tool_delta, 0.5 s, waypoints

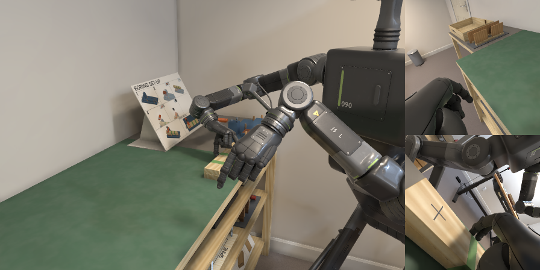R 89 465 1119, 2 91 -42, 88 -21 -42, 63, tips 15 8 125, 24 86 126, 6 87 125, -10 40 66, -21 39 59. L 62 324 655, -37 91 17, 56 7 83, 44, tips 14 -6 125, 15 -87 125, 6 -44 74, -10 -40 66, -21 -39 59. Base. Camera 498, 0 32 95, 100 0 0

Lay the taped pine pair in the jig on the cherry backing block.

R502499504500500500499t500500499i500497500m500496500r500500501l501500501 L500500500500500500499t500500500i500499500m500500500r500500500l500500500 B500500500
